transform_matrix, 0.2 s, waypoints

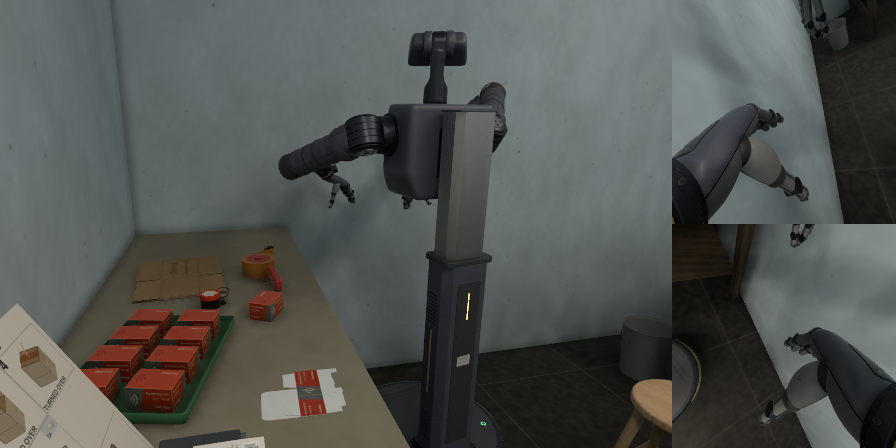R 420 -209 948, -27 -11 -96, 88 37 -29, 96, tips 15 -12 123, 21 106 124, 4 106 125, -13 107 122, -28 104 102. L 607 46 936, 1 -7 -100, -19 98 -7, 96, tips 15 12 123, 21 -106 124, 4 -106 125, -13 -107 122, -28 -104 102. Base. Camera -1099 822 1320, 89 -39 -25, -40 -92 1
right matrix: -0.386 0.883 -0.266 0.420 0.923 0.369 -0.113 -0.209 -0.002 -0.289 -0.957 0.948; gripper: 0.096; thumb: 0.015 -0.012 0.123; index: 0.021 0.106 0.124; middle: 0.004 0.106 0.125; ring: -0.013 0.107 0.122; little: -0.028 0.104 0.102
left matrix: -0.982 -0.186 0.011 0.607 -0.186 0.980 -0.070 0.046 0.003 -0.070 -0.998 0.936; gripper: 0.096; thumb: 0.015 0.012 0.123; index: 0.021 -0.106 0.124; middle: 0.004 -0.106 0.125; ring: -0.013 -0.107 0.122; little: -0.028 -0.104 0.102
base: 0.000 0.000 0.000

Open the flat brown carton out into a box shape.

right matrix: -0.386 0.883 -0.268 0.422 0.923 0.369 -0.114 -0.208 -0.002 -0.291 -0.957 0.947
left matrix: -0.983 -0.186 0.011 0.609 -0.186 0.980 -0.070 0.048 0.002 -0.070 -0.998 0.935
base: 0.009 0.000 0.055
